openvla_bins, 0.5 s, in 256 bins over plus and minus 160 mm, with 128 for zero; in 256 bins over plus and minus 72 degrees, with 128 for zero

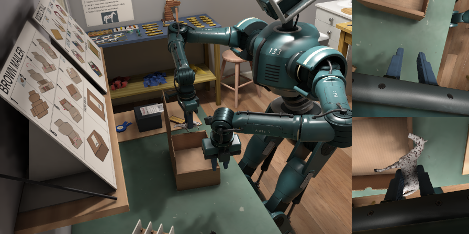R 53 27 1404, 8 85 52, -30 -48 83, 25. L 141 157 1115, 4 70 72, 99 -14 8, 26. Base. Camera 884, -9 -85 -52

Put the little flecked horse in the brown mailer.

126 158 79 129 141 136 46 128 128 128 128 128 128 60 128 128 128
